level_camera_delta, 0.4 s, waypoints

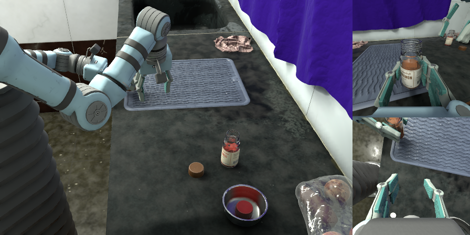R -61 532 803, -5 96 29, 96 -4 28, 63. L -141 586 946, 97 21 -15, -15 0 -99, 41. Camera 647, 0 62 79, 100 0 0

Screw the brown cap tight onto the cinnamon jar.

R555517406485490495500 L500500500500500500490
